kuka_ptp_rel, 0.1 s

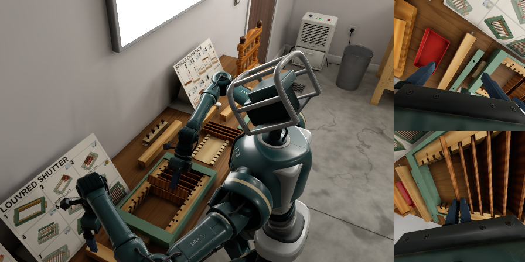R joints 98 21 -107 115 -93 45 -85, 357 72 86, 3 49 -87, 0 -87 -49, 6. L joints 112 77 -101 103 -83 99 -139, 410 414 185, 1 0 -100, 26 -97 0, 110. Torso joints 378. Base. Camera -104 829 1075, 34 -70 -63, -89 -46 3

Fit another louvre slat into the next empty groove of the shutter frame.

R: PTP_REL {A1 -0.26, A2 -0.06, A3 -0.28, A4 0.23, A5 -1.52, A6 -0.50, A7 1.06}
R: GRIP(0.0)
